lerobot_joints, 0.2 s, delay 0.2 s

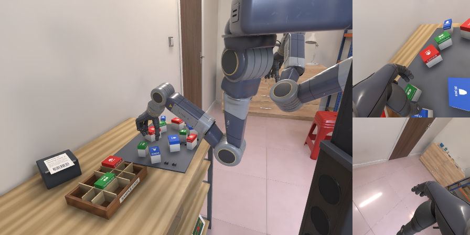R joints -54 64 46 97 -49 -97 -15, 532 -64 1058, 0 0 -100, 100 0 0, 96, tips 15 -12 123, 21 106 124, 4 106 125, -13 107 122, -28 104 102. L joints 25 14 37 112 2 -87 -16, 316 524 877, 1 1 -100, -67 -74 -1, 61, tips 15 -9 124, 24 -85 126, 6 -85 125, -10 -40 67, -21 -39 60. Torso joints 581. Base. Camera -450 377 1259, 93 4 -37, 2 -100 -5
{"right_j1.pos": -54.4, "right_j2.pos": 64.1, "right_j3.pos": 46.2, "right_j4.pos": 97.1, "right_j5.pos": -49.0, "right_j6.pos": -96.9, "right_j7.pos": -15.5, "right_grip.pos": 100, "right_thumb_x.pos": 14.9, "right_thumb_y.pos": -12.0, "right_thumb_z.pos": 123.1, "right_index_x.pos": 21.1, "right_index_y.pos": 105.6, "right_index_z.pos": 124.2, "right_middle_x.pos": 3.9, "right_middle_y.pos": 106.3, "right_middle_z.pos": 125.3, "right_ring_x.pos": -12.6, "right_ring_y.pos": 106.7, "right_ring_z.pos": 121.6, "right_little_x.pos": -28.2, "right_little_y.pos": 104.4, "right_little_z.pos": 102.2, "left_j1.pos": 25.2, "left_j2.pos": 13.7, "left_j3.pos": 37.5, "left_j4.pos": 112.1, "left_j5.pos": 2.0, "left_j6.pos": -86.7, "left_j7.pos": -16.3, "left_grip.pos": 64, "left_thumb_x.pos": 14.9, "left_thumb_y.pos": -9.0, "left_thumb_z.pos": 124.2, "left_index_x.pos": 23.6, "left_index_y.pos": -85.3, "left_index_z.pos": 125.5, "left_middle_x.pos": 6.1, "left_middle_y.pos": -85.3, "left_middle_z.pos": 125.3, "left_ring_x.pos": -9.9, "left_ring_y.pos": -40.3, "left_ring_z.pos": 66.5, "left_little_x.pos": -21.2, "left_little_y.pos": -39.1, "left_little_z.pos": 59.9, "t1.pos": 580.6, "forward.pos": 0.0, "left.pos": 0.0, "turn_left.pos": 0.0}

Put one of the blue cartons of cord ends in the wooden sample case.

{"right_j1.pos": -54.5, "right_j2.pos": 64.1, "right_j3.pos": 46.2, "right_j4.pos": 97.1, "right_j5.pos": -49.0, "right_j6.pos": -96.9, "right_j7.pos": -15.5, "right_grip.pos": 100, "right_thumb_x.pos": 14.9, "right_thumb_y.pos": -12.0, "right_thumb_z.pos": 123.1, "right_index_x.pos": 21.1, "right_index_y.pos": 105.6, "right_index_z.pos": 124.2, "right_middle_x.pos": 3.9, "right_middle_y.pos": 106.3, "right_middle_z.pos": 125.3, "right_ring_x.pos": -12.6, "right_ring_y.pos": 106.7, "right_ring_z.pos": 121.6, "right_little_x.pos": -28.2, "right_little_y.pos": 104.3, "right_little_z.pos": 102.2, "left_j1.pos": 13.8, "left_j2.pos": 11.9, "left_j3.pos": 29.0, "left_j4.pos": 112.8, "left_j5.pos": 0.1, "left_j6.pos": -85.8, "left_j7.pos": -9.1, "left_grip.pos": 64, "left_thumb_x.pos": 14.7, "left_thumb_y.pos": -8.8, "left_thumb_z.pos": 124.2, "left_index_x.pos": 23.7, "left_index_y.pos": -85.2, "left_index_z.pos": 125.6, "left_middle_x.pos": 6.2, "left_middle_y.pos": -85.5, "left_middle_z.pos": 125.3, "left_ring_x.pos": -9.7, "left_ring_y.pos": -40.4, "left_ring_z.pos": 66.8, "left_little_x.pos": -21.2, "left_little_y.pos": -39.0, "left_little_z.pos": 60.5, "t1.pos": 580.6, "forward.pos": 0.0, "left.pos": -0.2, "turn_left.pos": 0.0}
